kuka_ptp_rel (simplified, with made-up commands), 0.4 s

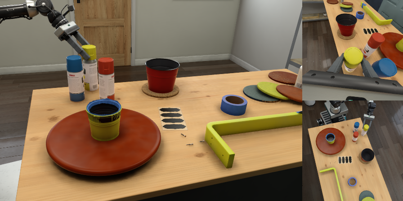R joints -99 74 -102 106 50 58 -149, 501 204 174, 56 -41 -72, -60 -80 0, 62. Torso joints 199. Camera 195 -1002 574, 41 79 -46, 89 -45 4

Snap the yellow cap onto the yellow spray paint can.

PTP_REL {A1 -0.19, A2 0.95, A3 1.41, A4 1.12, A5 1.15, A6 -1.35, A7 0.20}
GRIP(51.8)
